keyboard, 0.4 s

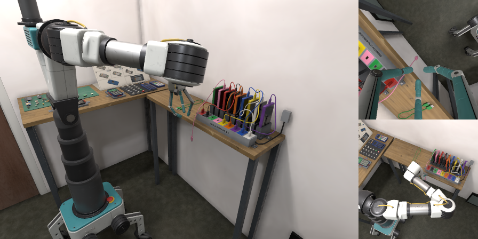R 26 447 907, 22 96 15, -85 11 52, 30, tips 0 -21 199, 18 11 200, -19 11 199. Base. Camera 1358, 0 47 88, 100 0 0

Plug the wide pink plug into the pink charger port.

> a5 f24 w2 i2 q2 l2
